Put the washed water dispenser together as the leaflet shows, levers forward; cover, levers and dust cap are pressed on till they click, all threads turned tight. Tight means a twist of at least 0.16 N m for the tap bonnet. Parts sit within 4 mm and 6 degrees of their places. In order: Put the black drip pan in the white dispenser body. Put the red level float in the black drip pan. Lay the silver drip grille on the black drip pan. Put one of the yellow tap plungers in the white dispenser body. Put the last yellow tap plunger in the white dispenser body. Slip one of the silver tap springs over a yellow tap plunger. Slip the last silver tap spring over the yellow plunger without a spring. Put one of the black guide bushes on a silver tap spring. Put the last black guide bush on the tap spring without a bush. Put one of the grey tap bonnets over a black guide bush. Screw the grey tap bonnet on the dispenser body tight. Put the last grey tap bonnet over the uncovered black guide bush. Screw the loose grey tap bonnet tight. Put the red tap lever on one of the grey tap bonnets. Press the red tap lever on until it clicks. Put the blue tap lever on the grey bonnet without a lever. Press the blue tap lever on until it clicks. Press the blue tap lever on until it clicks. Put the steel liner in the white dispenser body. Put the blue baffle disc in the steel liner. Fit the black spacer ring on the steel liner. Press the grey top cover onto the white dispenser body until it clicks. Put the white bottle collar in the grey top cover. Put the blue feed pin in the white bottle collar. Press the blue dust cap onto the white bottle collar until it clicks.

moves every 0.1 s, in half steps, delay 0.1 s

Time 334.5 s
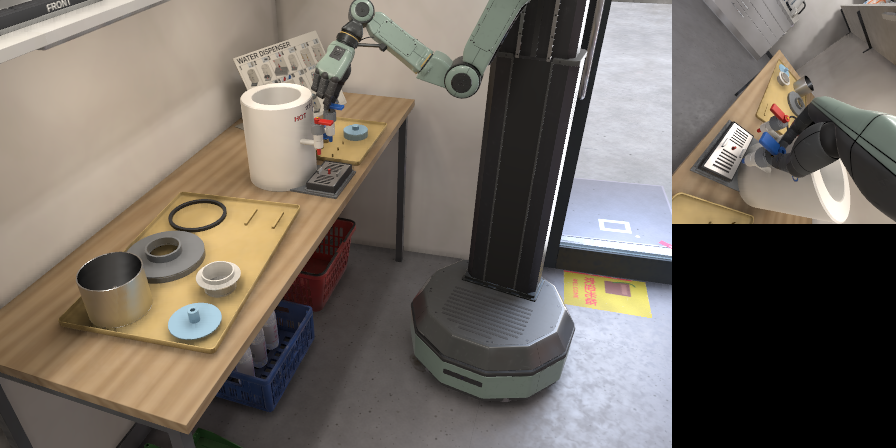C533 R490660653475596511455498411003t520541650i521573652m508553590r487548580e586645653

Ri502484495
Rt501516495i502483494
Rt502517495i503483494
R500504500i503482494
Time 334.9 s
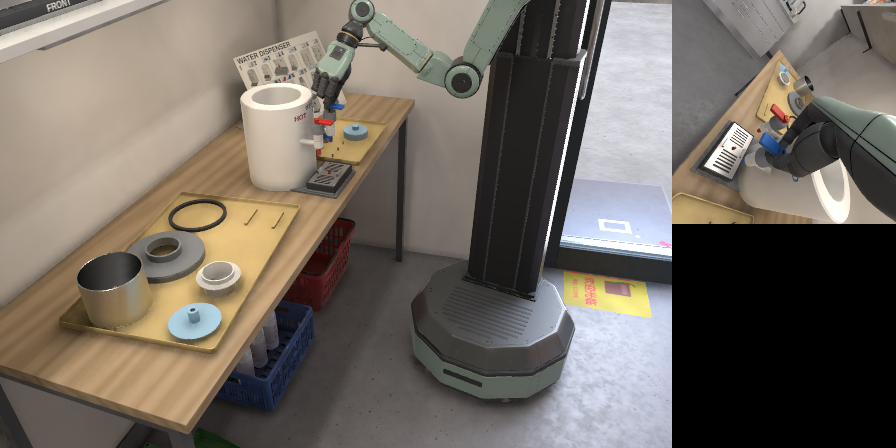C533 R490660653475596511455498411003t519541650i521572651m508553590r487548580e586645653

R500508500t502518494i503481494
R502510500t502519494
R500510500t502520493i503480493
R500516500i504479493
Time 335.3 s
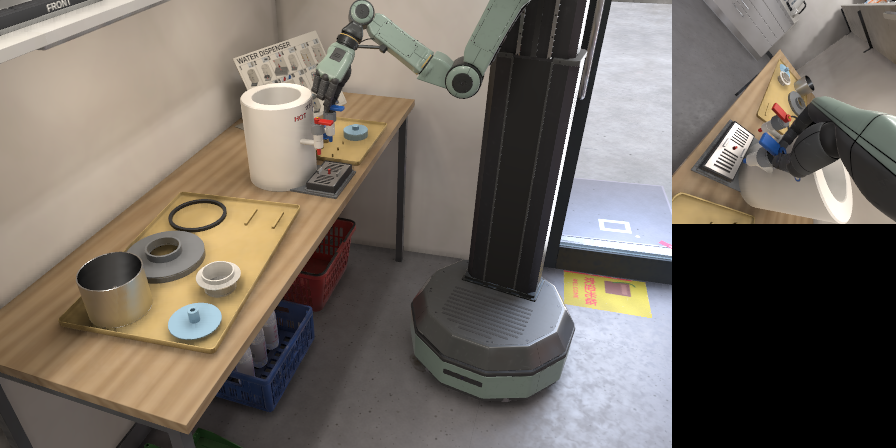C533 R490662653475596511455498411002t519541649i521572651m508553590r487548580e587645653

R500522500t503520493i504478492
R500518500t503522493i504478492
R500516498i503477492
R500504500t504523493i504477492
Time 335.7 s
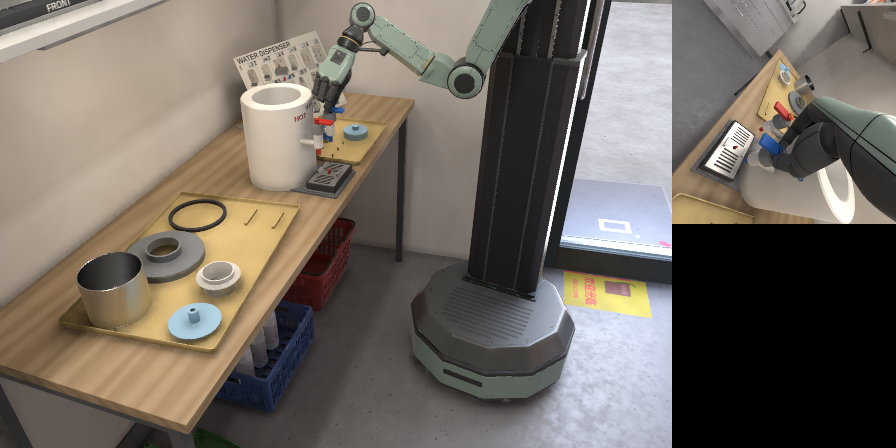C533 R490663653474596511455497411002t518541649i521571651m508553590r487548580e588645653

R500490500t504524492i504476491
R500484500t504525492
R500482498i504475491
Rt504526491i504474490
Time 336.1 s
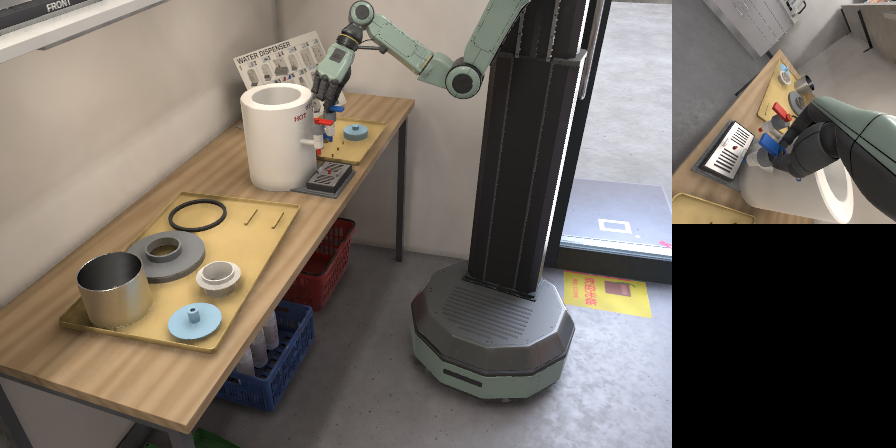C533 R490662653475596511455498411002t519541649i521571651m508553590r487548580e587645653

R502496500i505474490
Rt504527490i505473489
Rt505528490i505472489
Ri504472488
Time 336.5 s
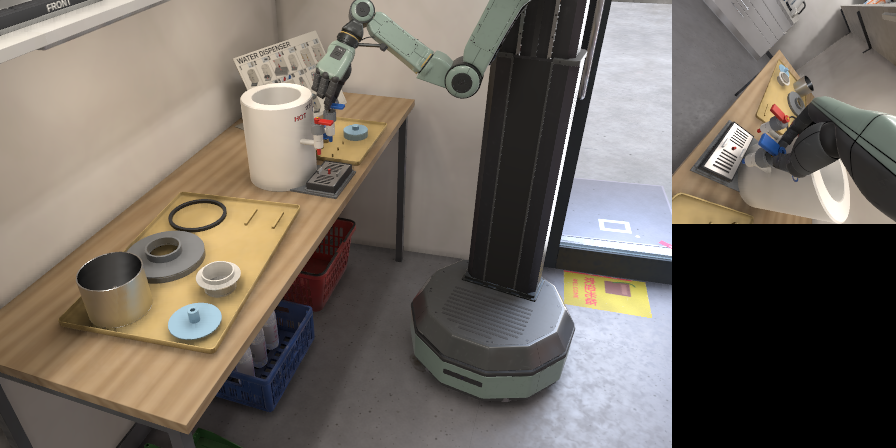C533 R490660653475596511455498411002t519541649i523572651m508553590r487548580e586645653

Rt505529490i504471488
R500500500t505529489
Rt505530489i506470488
Rt505531488i506470487
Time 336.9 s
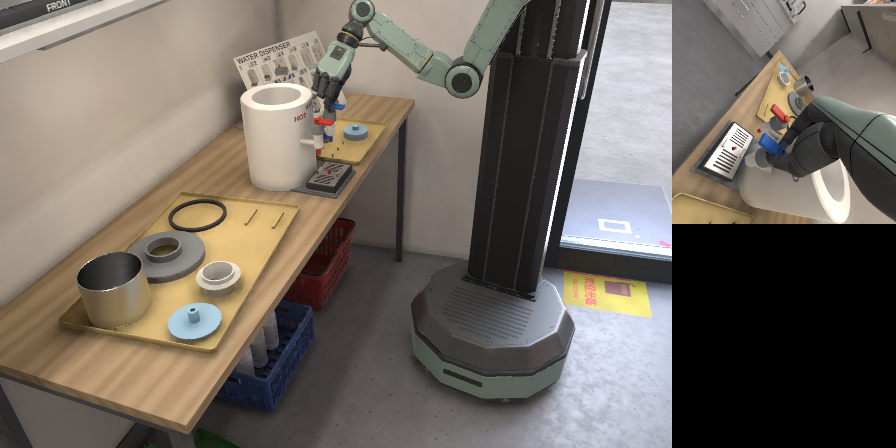C533 R490660653475596511455498411002t519541650i521571651m508553590r487548580e586645653

R500504500
R500508500i506469486
R502510500t505532488i506468486
R500512500
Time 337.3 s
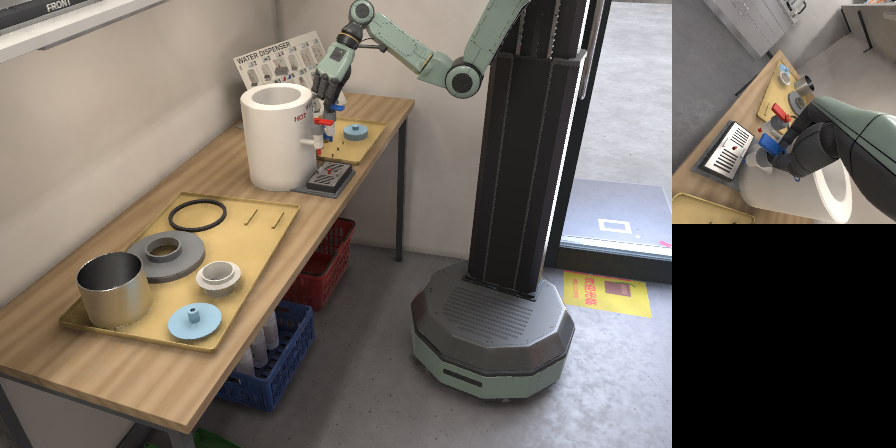C533 R490661653475596511455498411002t519541650i521571651m508553590r487548580e586645653

R500520500t505533487i506468485
R500526500t506533487i506467485
R500528500t506534487
R498522502i507467485
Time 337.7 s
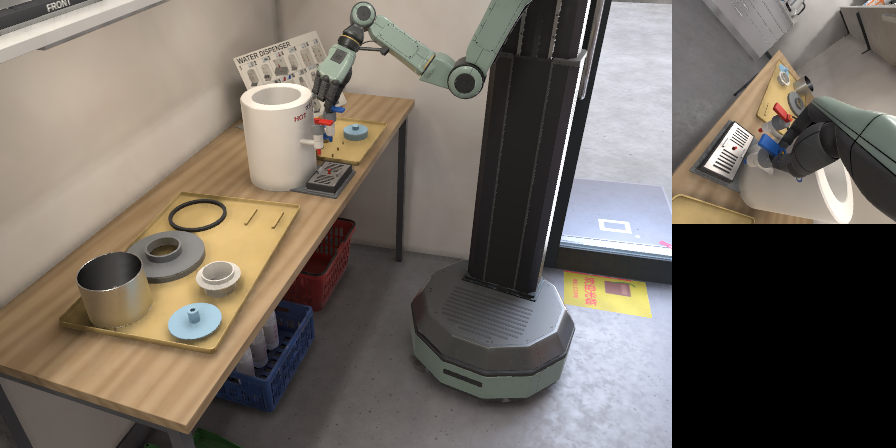C533 R490662653473596510455497411002t519540650i521570651m508553590r487548580e588645653

R498508502
R498496502i507466484
R500488500t505535486i507466484
R500484500
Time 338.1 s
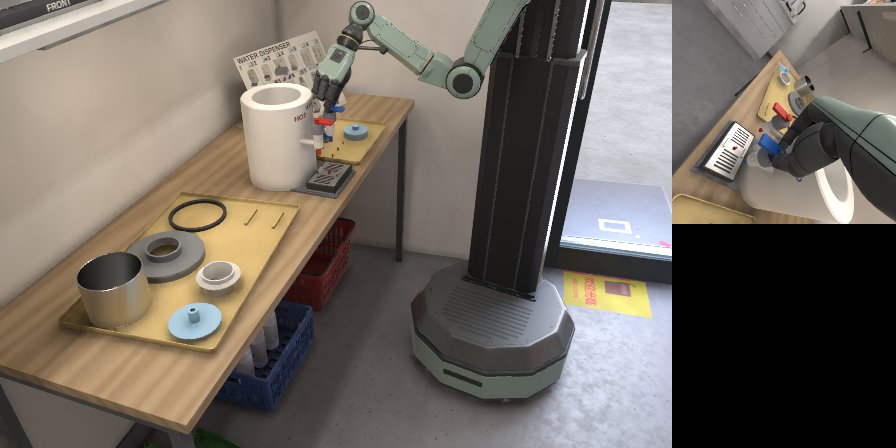C533 R490662653475596511455498411002t519540650i521570651m508553590r487548580e587645653

hold
hold
hold
R500504500
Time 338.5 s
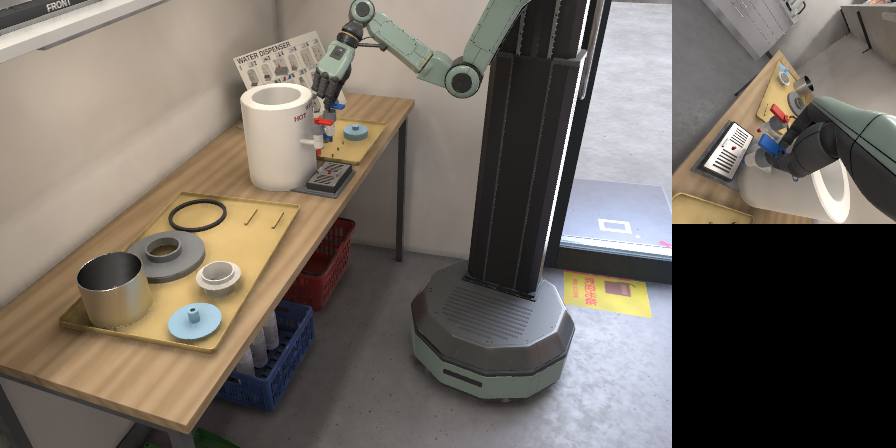C533 R490660653474596511455498411002t519540650i521570651m508553590r487548580e586645653

R502506500
R502506500
R500508500
R500508500
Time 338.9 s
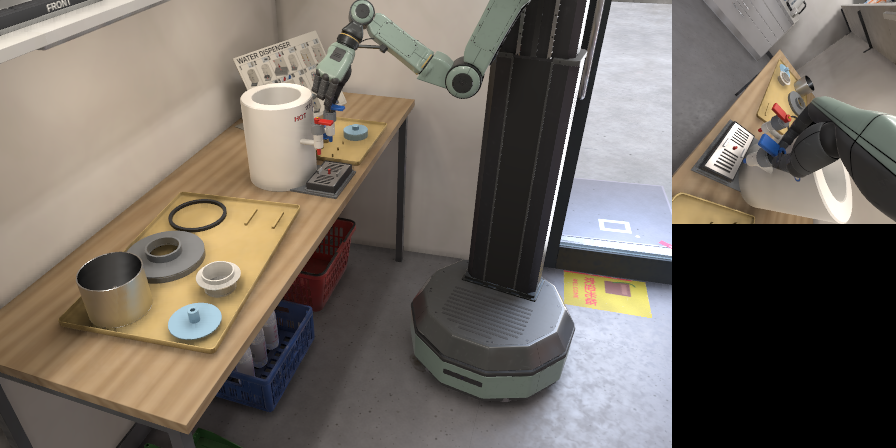C533 R490661653475596511455498411002t519540650i521570651m508553590r487548580e587645653

R500506500t505536486
hold
R500504500t505536485
hold
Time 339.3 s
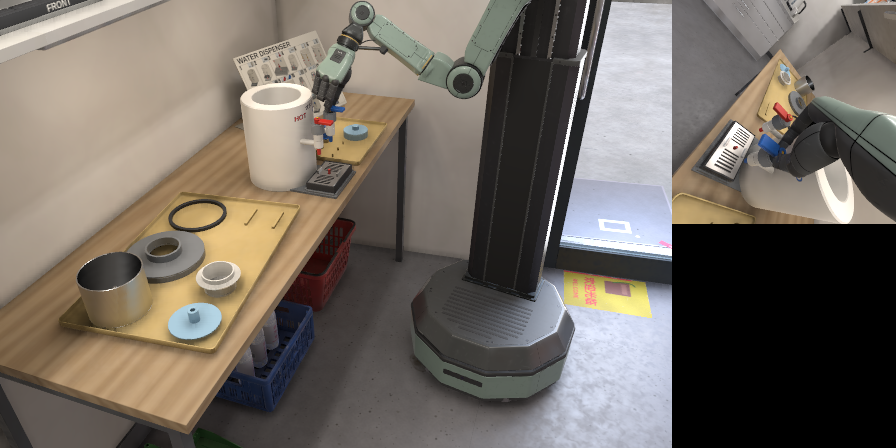C533 R490662653475596511455498411002t518540650i521570651m508553590r487548580e587645653

Rt506536485
hold
hold
R500500500
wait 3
Rt506533485i506468484
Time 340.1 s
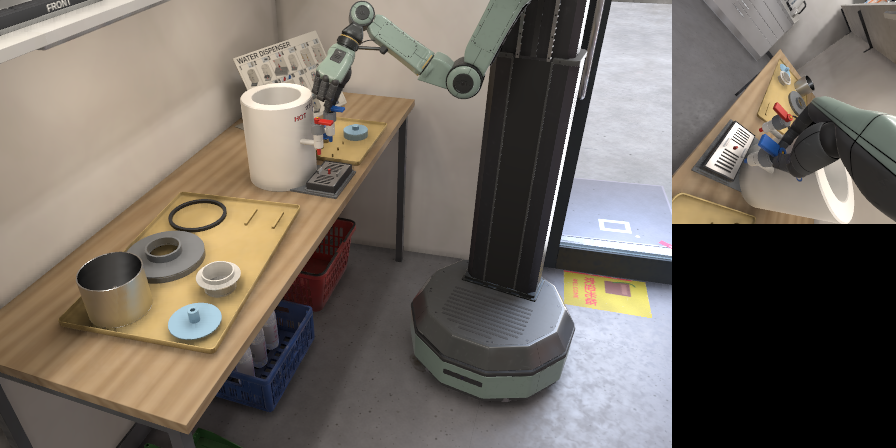C533 R490662653475596511455498411002t518540650i521570651m508553590r487548580e587645653

R500502500t507529486i506473485
R500504500t506525487i504478487
Rt506521489i504482490
Rt504520490i503483491
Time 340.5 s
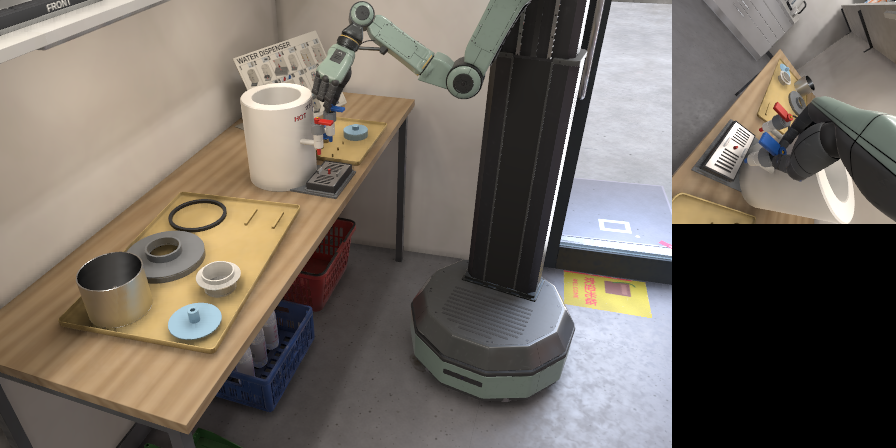C533 R490663653475596511455498411002t520541648i521571649m508553590r487548580e587645653

Rt503517492i502484493
Rt502515494i502485494
Rt502514496i502486495
Rt502512497i502487496
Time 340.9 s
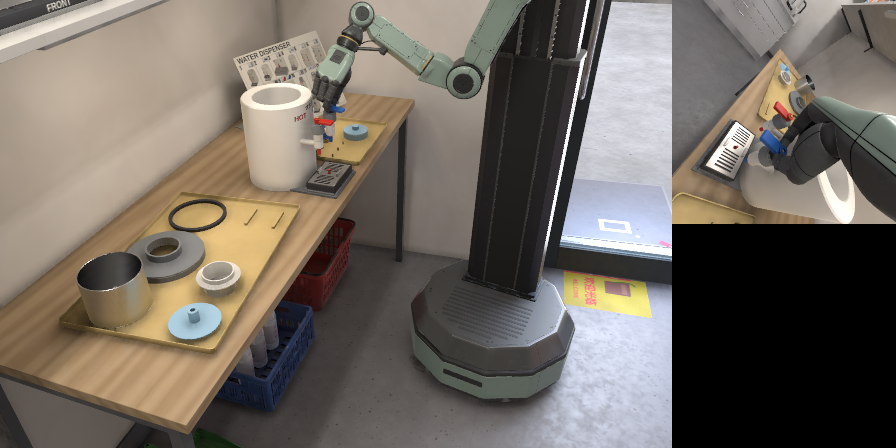C533 R490663653475596511455498411002t521541646i521572648m508553590r487548580e587645653

R500496498t501511498i501489496
R500494498t501509498i501490497
R502488500t501507498i501491497
R502482500t500506499i500493498
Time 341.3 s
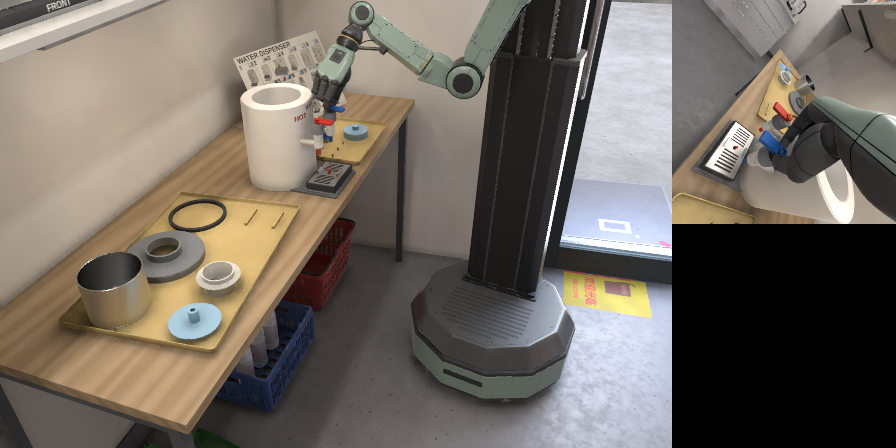C533 R490662653475596511455498411003t521540647i521572648m508553590r487548580e587645653

R500482500t500505499i500494498
R500486500t500504500i500495499
R500492500t500502500i500497500
Rt499501500i499498500
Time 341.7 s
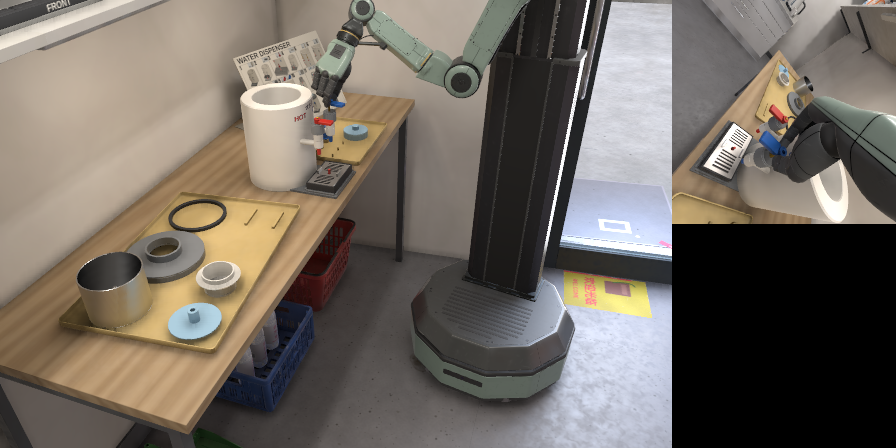C533 R490659653475596511455498411004t521539647i521572648m508553590r487548580e586645653

Rt499500500i499499500
Rt499499500i499500500
Rt500498500i499501500
Rt500497500i499502500
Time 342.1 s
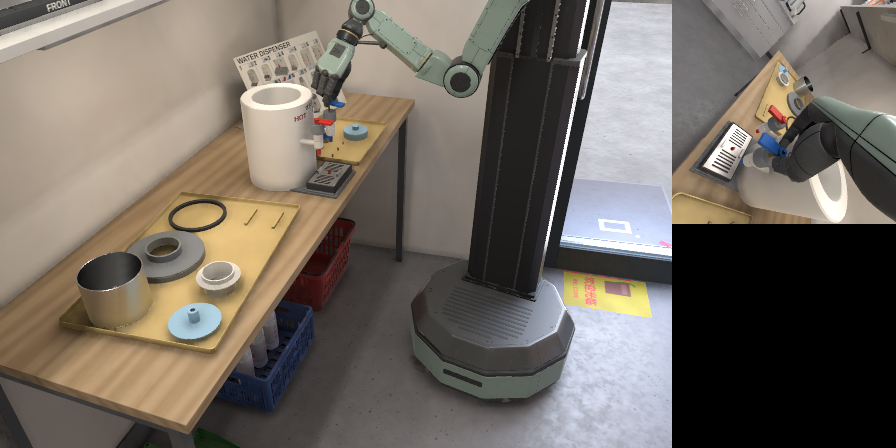C533 R490658653475596511455498411006t520538648i521573649m508553590r487548580e585644653

Rt500497501i499504501
Rt500501501i500502501
Rt500505500i500498501
Rt500507499i500496500
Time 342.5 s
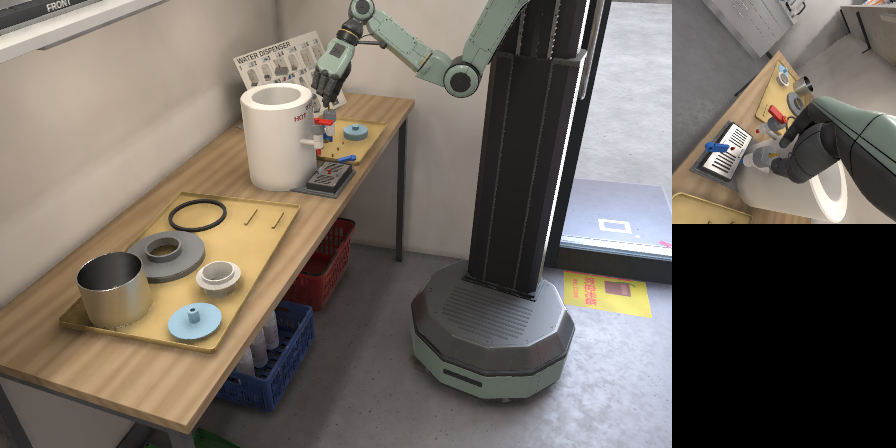C533 R490658653475596511455498411010t519535649i521576650m508553590r487548580e585644653

Rt500506500i501495500
Rt500504500i501495500
Rt500503500i501495500
Rt500504500i500495500
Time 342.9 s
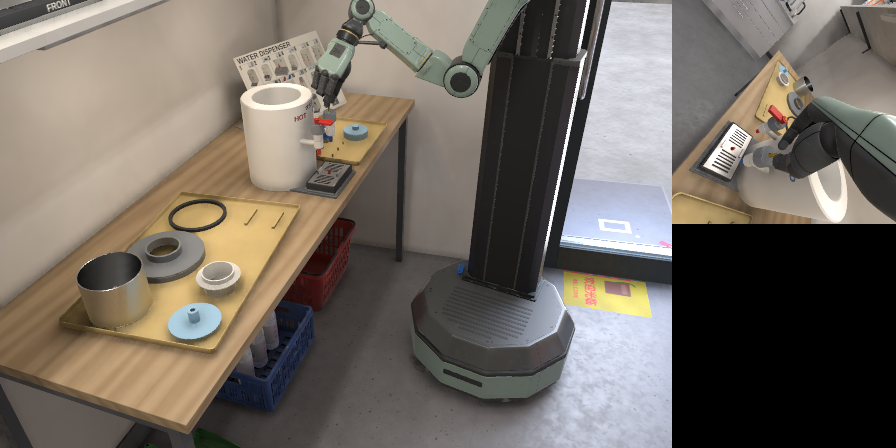C533 R490658653475596511455498411001t520542649i521572650m508553590r487548580e585644653

Rt500504500i500495500
Rt500504500i501495500
Rt500505500i501496500
Rt500507498i501492497m500500499r500500499
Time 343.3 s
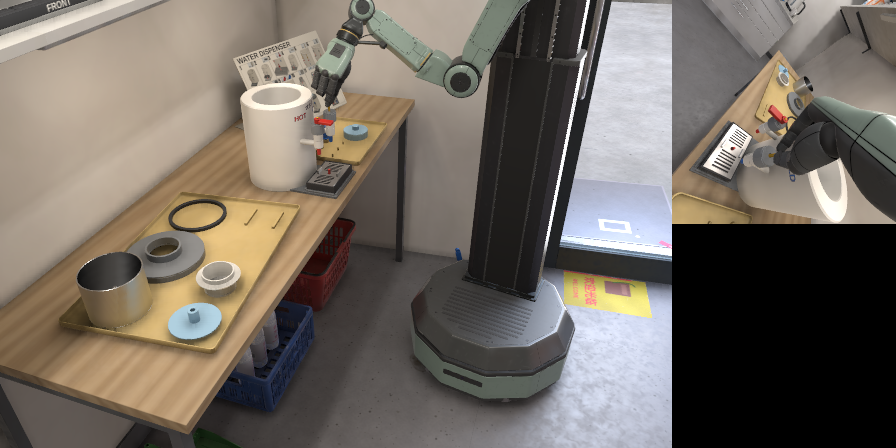C533 R490658653475596511455498411000t520547649i522565651m508553590r487548580e585644653

Rt502520492i504479491m500500496r500500497
Rt502516494i503483494r500500496
R500502500t501507498i502492498m500500496r500500496
R500504500t500502499i501497499m500500496r500500497
